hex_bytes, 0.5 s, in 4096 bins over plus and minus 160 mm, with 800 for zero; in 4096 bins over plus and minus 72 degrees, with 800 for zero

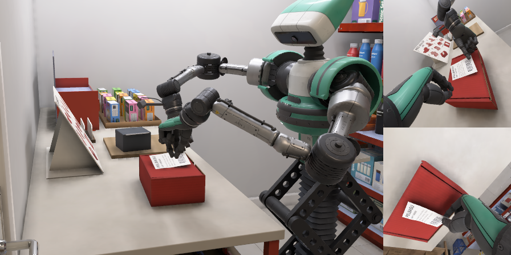R -28 383 1373, 28 50 -82, 6 84 54, 0, tips 16 42 124, 17 51 125, 6 45 63, -10 43 56, -22 42 51. L -42 343 1210, -13 98 16, 62 21 -76, 0, tips 15 -42 124, 24 -50 125, 6 -50 125, -10 -42 60, -21 -41 54. Base. Camera 1379, 0 22 98, 100 -1 0

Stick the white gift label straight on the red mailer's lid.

81A83581F7FD7F77FBFFF800800800800800800800800800800800800800800800800800800800800800FFF800800800800800800800800800800800800800800800800800800
